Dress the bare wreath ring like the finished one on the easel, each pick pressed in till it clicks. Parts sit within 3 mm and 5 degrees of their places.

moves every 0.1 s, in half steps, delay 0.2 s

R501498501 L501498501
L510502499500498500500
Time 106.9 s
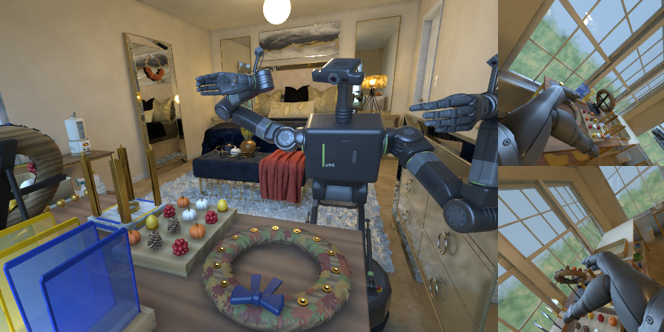C515 R477489457468518407406485530096t515488623i521606624m504606625r487607622l472604602e477512556 L600511399407510534535503594096t515512623i521394624m504394625r487393622l472396602e653586409

L520510494497494500500
L537522486496488499500
L552534479494486500500
L564540473494484500500
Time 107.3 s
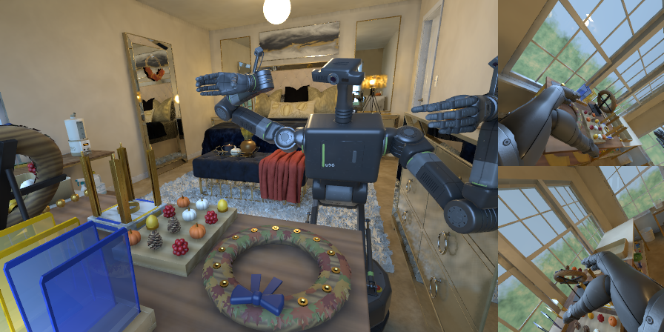C515 R477489457468519407406485530096t515488623i521606624m504606625r487607622l472604602e477512556 L602512398406511532532504595096t515512623i521394624m504394625r487393622l472396602e654586410

L565542472494484500500
L501498501500500500500
hold
hold
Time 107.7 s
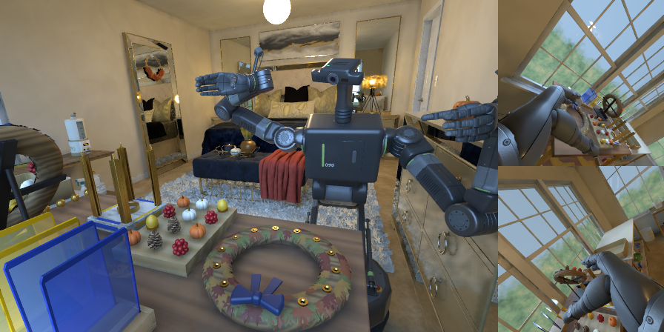C515 R476489458468519407406485530096t515488623i521606624m504606625r487607622l472604602e477512556 L608516395404512526527506596096t515512623i521394624m504394625r487393622l472396602e658591413

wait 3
E510502
E532507
E563514
E595522
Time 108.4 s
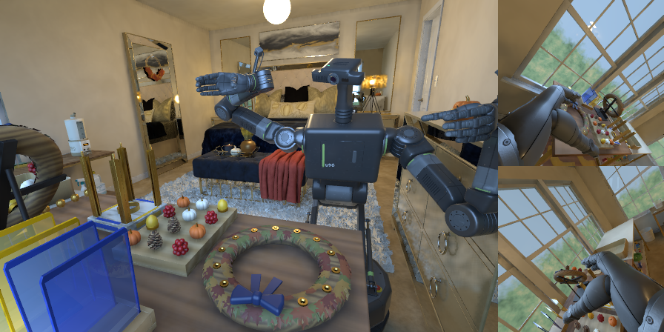C515 R477489457468519407406485530096t515488623i521606624m504606625r487607622l472604602e477512556 L608516395404512526527506596096t515512623i521394624m504394625r487393622l472396602e658591413

E623529
E645534
E660537
E666538
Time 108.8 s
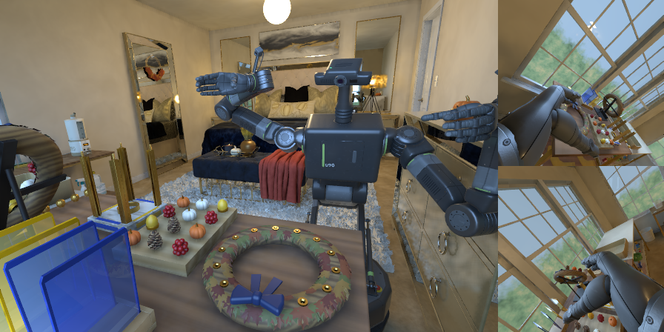C515 R477489457468518407406485530096t515488623i521606624m504606625r487607622l472604602e477512556 L608516395404512526527506596096t515512623i521394624m504394625r487393622l472396602e658591413

E662537
E649534
E627529
E599523
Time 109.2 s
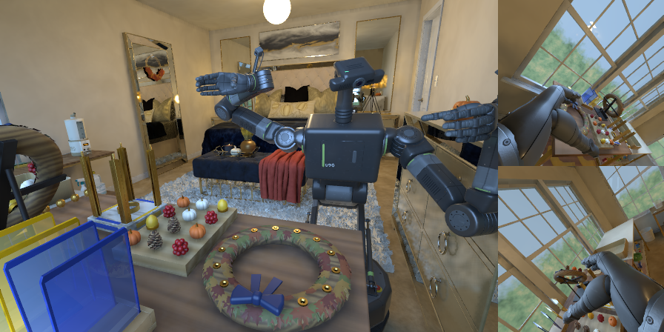C515 R477489457468518407406485530096t515488623i521606624m504606625r487607622l472604602e477512556 L608516395404512526527506596096t515512623i521394624m504394625r487393622l472396602e658591413

E565515
hold
hold
hold
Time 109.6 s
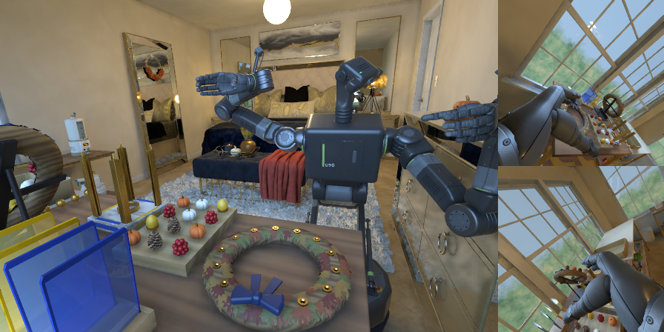C515 R477489457468519407406485530096t515488623i521606624m504606625r487607622l472604602e477512556 L608516395404512526527506596096t515512623i521394624m504394625r487393622l472396602e658591413

hold
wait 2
L502498501
L491498508
L474498512
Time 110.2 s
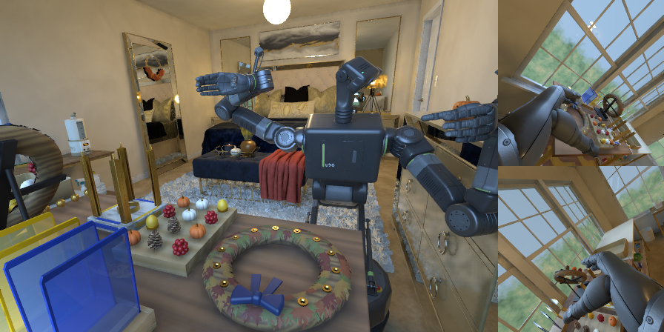C515 R477489457468519407406485530096t515488623i521606624m504606625r487607622l472604602e477512556 L608516395404512526527506596096t515512623i521394624m504394625r487393622l472396602e658591413

L450496518498502499500
L431494520498502493500
L412486517496502486500e463466476
L400478507494502479500e455444467
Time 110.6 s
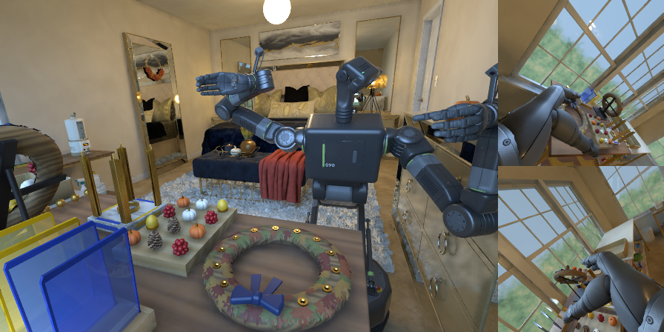C515 R477489457468519407406485530096t515488623i521606624m504606625r487607622l472604602e477512555 L602516397404512527528506596096t515512623i521394624m504394625r487393622l472396602e656591413

L395466487492504475500
L397458470492504472500
L403454457492504469500
L408450451492504469500
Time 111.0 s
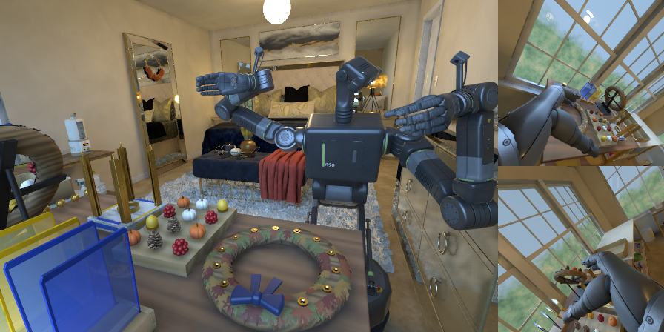C515 R477489457468518407406485530096t515488623i521606624m504606625r487607622l472604602e477512556 L582512397408527528531505595096t515512623i521394624m504394625r487393622l472396602e648581407

L411450448492506469500
L412448446492504469500
L421454454492504469500e464386496
L433460461492504472500e475392502
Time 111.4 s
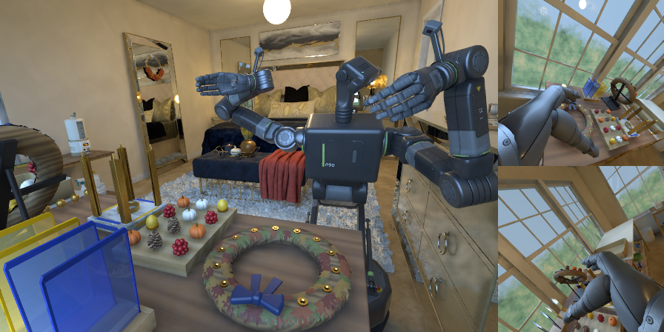C515 R477489457468519407406485530096t515488623i521606624m504606625r487607622l472604602e477512556 L564504388417546530536503593096t515512623i521394624m504394625r487393622l472396602e639561401

L454470471492504475500e488408505
L468478478494502479500e494426508
L486486488e500454506
hold
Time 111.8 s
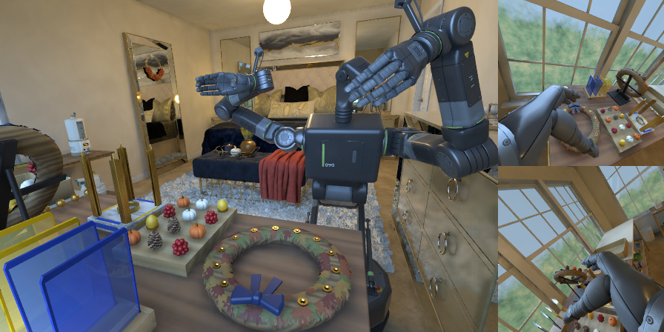C515 R476489458468519407406485530096t515488623i521606624m504606625r487607622l472604602e477512556 L552499381428563530539501592096t515512623i521394624m504394625r487393622l472396602e633540401

hold
L504500501500500500500
L503498500
hold
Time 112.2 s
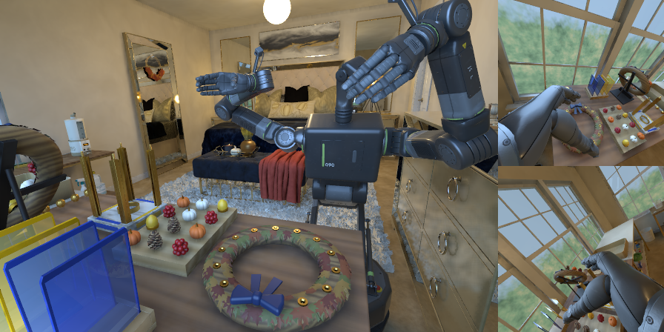C515 R477489458468518407406485530096t515488623i521606624m504606625r487607622l472604602e477512556 L551498380430565529539501592096t515512623i521394624m504394625r487393622l472396602e633534402

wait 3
L504496501
L506496502
hold
hold
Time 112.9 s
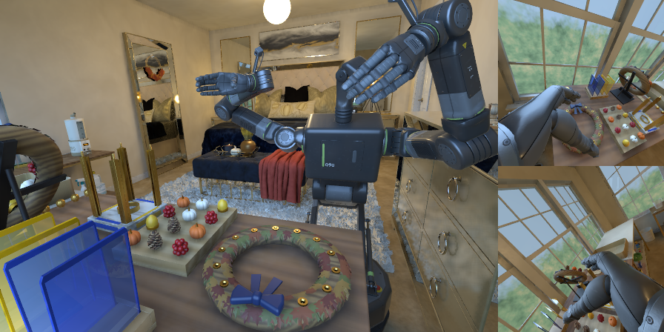C515 R477489457468519407406485530096t515488623i521606624m504606625r487607622l472604602e477512556 L551497379430565529539501592096t515512623i521394624m504394625r487393622l472396602e633534402

hold
E498500
E490500
E472501
E449501
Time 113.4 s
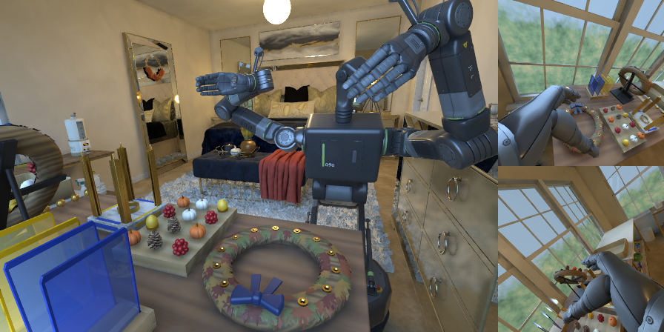C515 R477489457468519407406485530096t515488623i521606624m504606625r487607622l472604602e477512556 L551497380430565529539501592096t515512623i521394624m504394625r487393622l472396602e633534402

E423502
E397503
E375504
E355504
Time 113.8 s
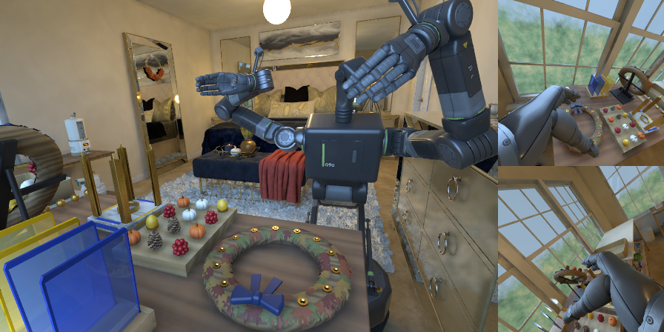C515 R477489457468519407406485530096t515488623i521606624m504606625r487607622l472604602e477512556 L551497380430565529539501592096t515512623i521394624m504394625r487393622l472396602e633534402

E339504
E326505
E318505
L502496502 E315505
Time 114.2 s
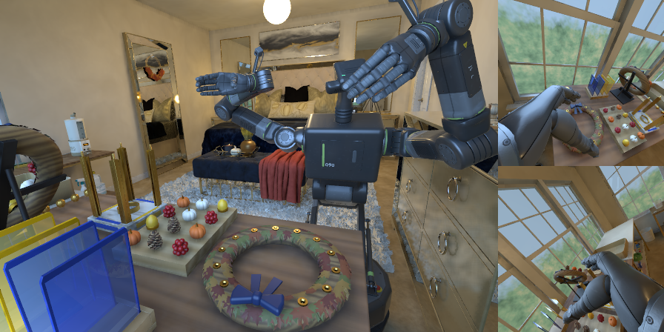C515 R477489457468519407406485530096t515488623i521606624m504606625r487607622l472604602e477512556 L551497380430565529539501592096t515512623i521394624m504394625r487393622l472396602e633534402

E316505
E321505
E332505
E346504
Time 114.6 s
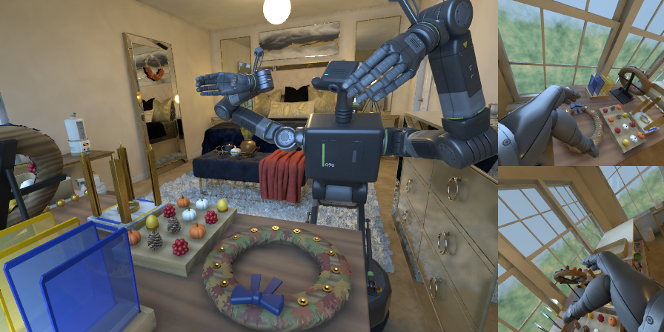C515 R477489457468519407406485530096t515488623i521606624m504606625r487607622l472604602e477512556 L551497380430565529539501592096t515512623i521394624m504394625r487393622l472396602e633534402

E363504
E384503
E409502
E436502
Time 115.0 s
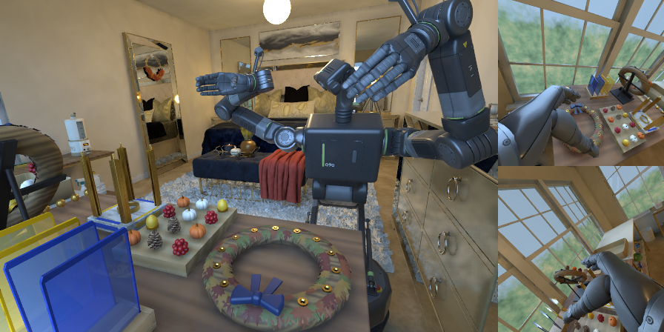C515 R477489457468518407406485530096t515488623i521606624m504606625r487607622l472604602e477512556 L551497380430565529539501592096t515512623i521394624m504394625r487393622l472396602e633534402

E462501
hold
hold
hold
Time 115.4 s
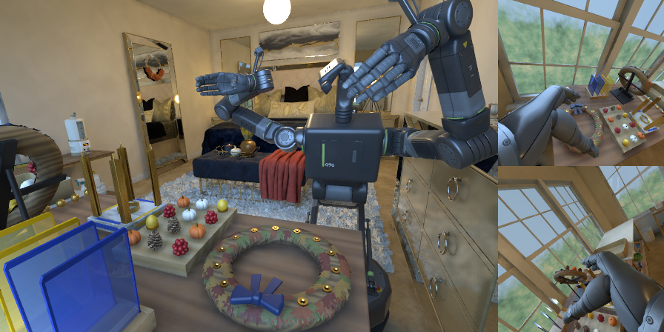C515 R477489457468519407406485530096t515488623i521606624m504606625r487607622l472604602e477512556 L551497380430565529539501592096t515512623i521394624m504394625r487393622l472396602e633534402

hold
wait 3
B504495499
B510486499
B518476499
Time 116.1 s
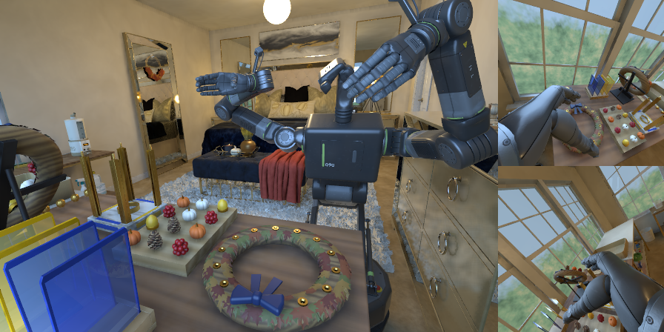C515 R477489457468519407406485530096t515488623i521606624m504606625r487607622l472604602e477512556 L551497380430565529539501592096t515512623i521394624m504394625r487393622l472396602e633534402

B524466499
B531458498
B535452498
B538448497
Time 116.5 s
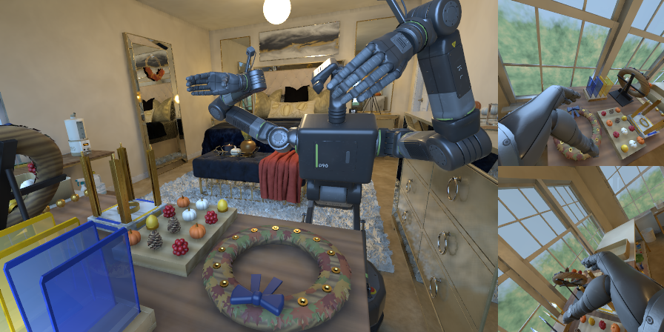C515 R464489454467519407406484530096t515488623i521606624m504606625r487607622l472604602e461512552 L538497376430565529539501592096t515512623i521394624m504394625r487393622l472396602e617534397

B539445498
B539445498
B538447498
B535451497
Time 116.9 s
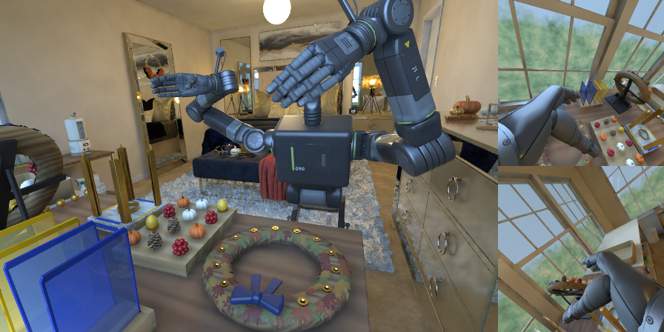C515 R440489449467519408406485531096t515488623i521606624m504606625r487607622l472604602e442512547 L514497370431565530540500592096t515512623i521394624m504394625r487393622l472396602e596534392

B532456498
B526464498
B520473499
L507498502 B512483499
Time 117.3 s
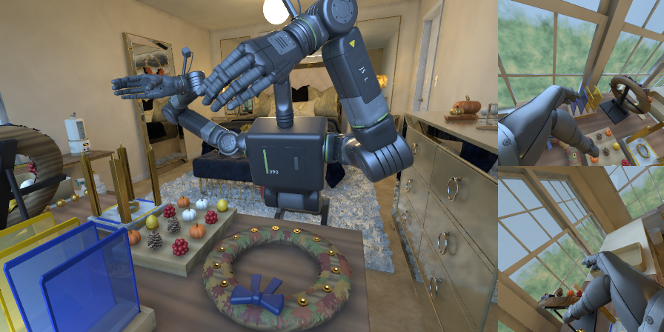C515 R414489443466519408406485531096t515488623i521606624m504606625r487607622l472604602e417512542 L488497364431566530540500591096t515512623i521394624m504394625r487393622l472396602e571534385

B506493500
hold
hold
hold
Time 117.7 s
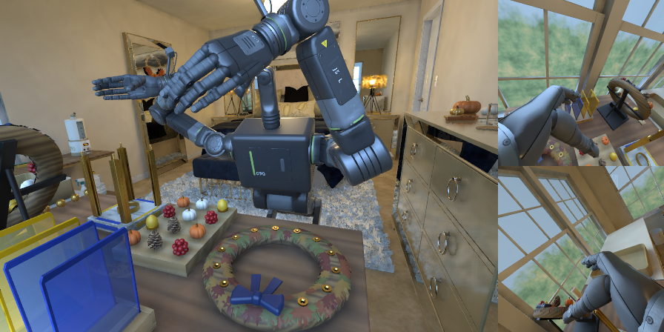C515 R405489441466518408406485531096t515488623i521606624m504606625r487607622l472604602e408511539 L478497362431566530541501591096t515512623i521394624m504394625r487393622l472396602e561534382

hold
hold
hold
hold
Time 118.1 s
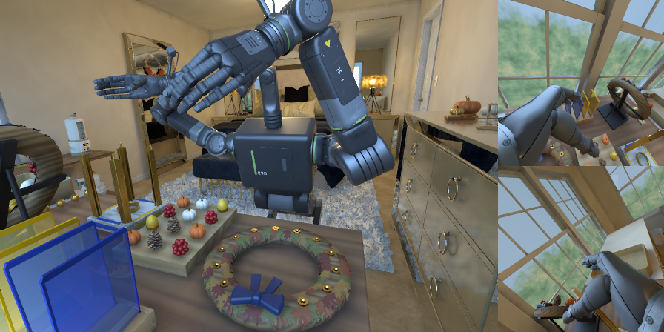C515 R405489441466519408406485531096t515488623i521606624m504606625r487607622l472604602e408512539 L478497362431565531541500591096t515512623i521394624m504394625r487393622l472396602e561534382

hold
hold
hold
E502500
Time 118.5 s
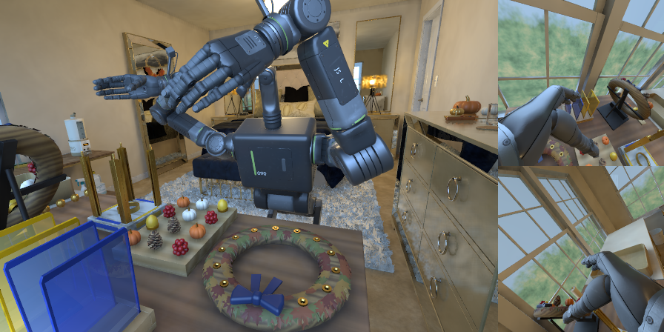C515 R405489441466519408406485531096t515488623i521606624m504606625r487607622l472604602e408512539 L478497362431565530541501591096t515512623i521394624m504394625r487393622l472396602e561534382

E515499
E539498
E572496
E604495
E631493
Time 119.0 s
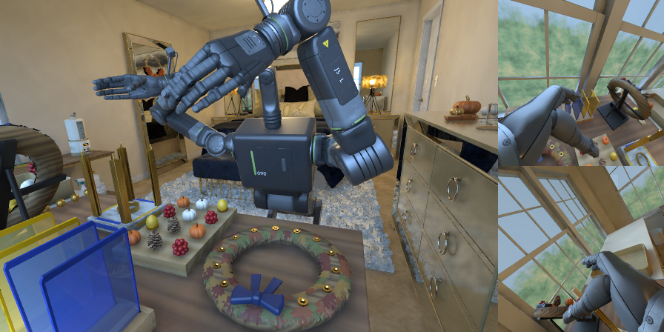C515 R405489441466519408406485531096t515488623i521606624m504606625r487607622l472604602e407512539 L478497362431565530541501591096t515512623i521394624m504394625r487393622l472396602e561534382

E649493
E658492
E656492
E643492
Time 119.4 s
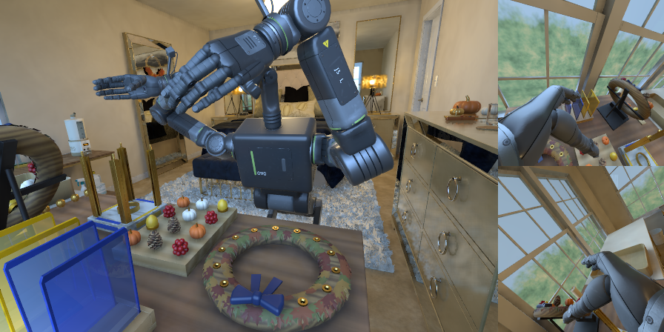C515 R405489441466519408406485531096t515488623i521606624m504606625r487607622l472604602e408512539 L478497362431565530541501591096t515512623i521394624m504394625r487393622l472396602e561534382

E622494
E591495
E556497
hold
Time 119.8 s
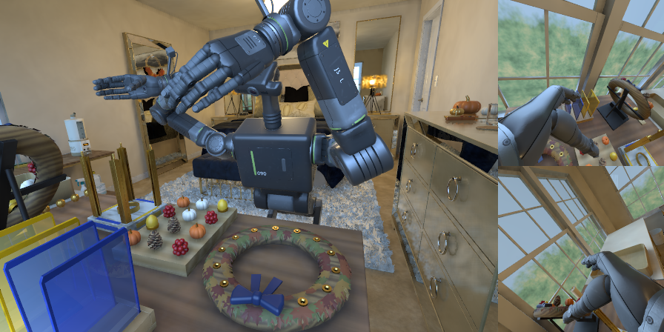C515 R405489441466519408406485531096t515488623i521606624m504606625r487607622l472604602e408512539 L478497362431565530541501591096t515512623i521394624m504394625r487393622l472396602e561534382

hold
hold
hold
hold
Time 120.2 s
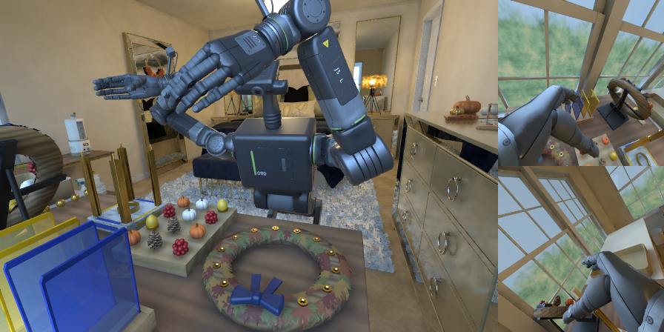C515 R405489441466519408406485531096t515488623i521606624m504606625r487607622l472604602e408512539 L478497362431565530541501591096t515512623i521394624m504394625r487393622l472396602e561534382

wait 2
Le520488499
Le544474498
Le554464499
Le555462503
Le556458507
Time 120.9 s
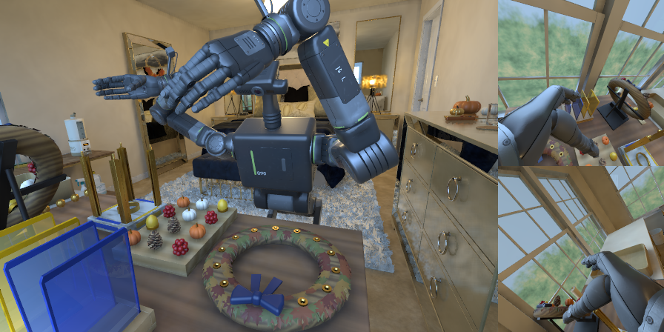C515 R405489441466518408406485531096t515488623i521606624m504606625r487607622l472604602e408512539 L478497362431566530541501591096t515512623i521394624m504394625r487393622l472396602e565532382

Le550456510
Le545456513
Le542452517
Re499500498 Le539452518
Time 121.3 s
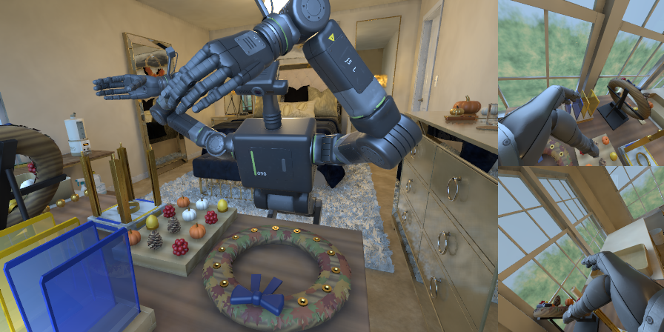C515 R405489441466519408406485531096t515488623i521606624m504606625r487607622l472604602e407512539 L478497362431566530541500591096t515512623i521394624m504394625r487393622l472396602e575524383

Le533454521
Le528450524
Le527452527
Le524452528
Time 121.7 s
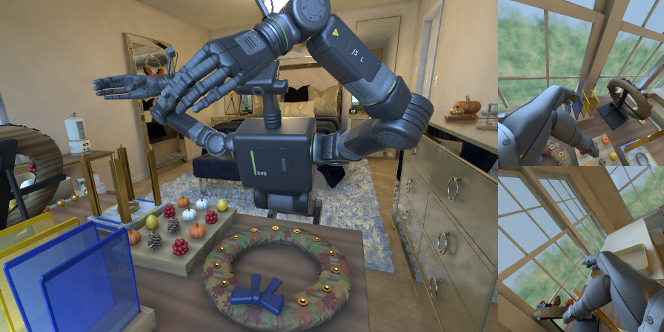C515 R405489441466518408406485531096t515488623i521606624m504606625r487607622l472604602e407512539 L478497362431565531541500591096t515512623i521394624m504394625r487393622l472396602e584512388

Le517460525
hold
hold
hold
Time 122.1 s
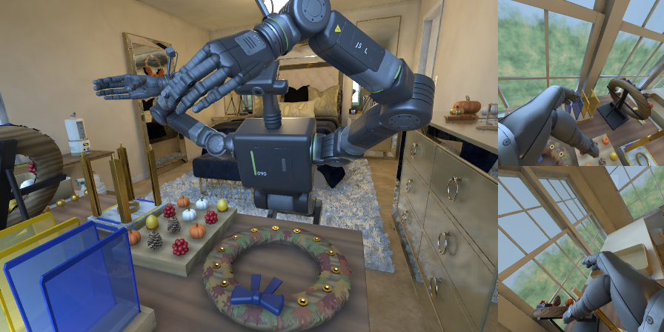C515 R405489441466518408406485531096t515488623i521606624m504606625r487607622l472604602e407512539 L478497362431565531541501591096t515512623i521394624m504394625r487393622l472396602e587506392

hold
Lr500502501
Li501500500m501500500r500525500l501510505
Li502500500m502500500r501555484l504540505
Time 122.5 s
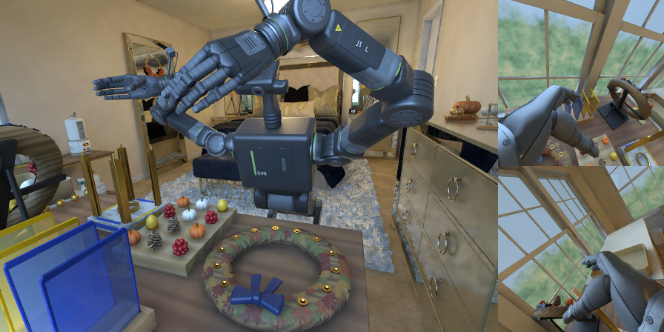C515 R405489441466519408406485531096t515488623i521606624m504606625r487607622l472604602e407512539 L478497362431565530541500591096t515512623i521394624m504394625r487393622l472396602e588505392

Lr502560458l507562484
Li502500500r502540445l506553458
Lr501514461l503526457
Lr501502483l500504471
